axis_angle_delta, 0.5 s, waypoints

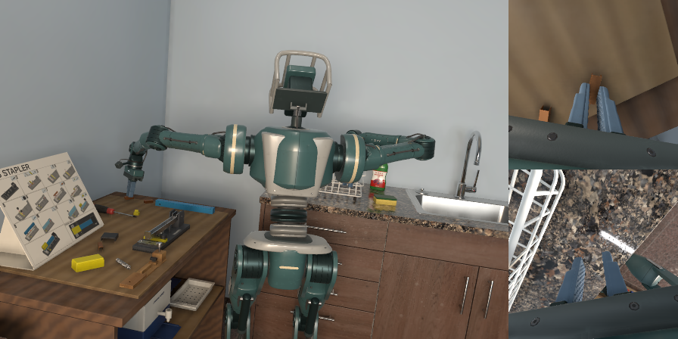R 351 -297 183, 0 0 -100, -86 -51 0, 25. L 419 671 41, -7 11 -99, 82 58 1, 12. Base. Camera -1540 207 577, 98 -4 -19, -3 -100 9

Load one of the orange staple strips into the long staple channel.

right position: -6.2 1.3 -0.3; rotation: 0.49 0.03 -0.87 0.1
left position: -0.1 0.1 9.4; gripper: 0.0
base: 0.0 0.0 0.0
